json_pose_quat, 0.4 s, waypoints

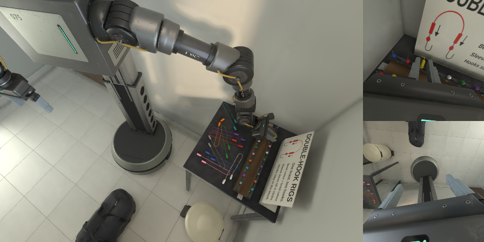R 313 -47 1188, 0 0 -100, 0 -100 0, 110. L 50 896 850, 9 85 -52, 99 -11 0, 18. Base. Camera 523 557 1689, -47 -15 -87, -25 97 -3
{"right": {"position": [0.313, -0.047, 1.188], "rotation": [0.000, 1.000, 0.000, 0.000], "gripper": 0.110}, "left": {"position": [0.050, 0.896, 0.850], "rotation": [0.325, -0.649, -0.584, -0.364], "gripper": 0.018}, "base": [0.000, 0.000, 0.000]}

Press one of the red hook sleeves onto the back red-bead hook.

{"left": {"position": [0.051, 0.869, 0.875], "rotation": [0.307, -0.556, -0.735, -0.237]}}
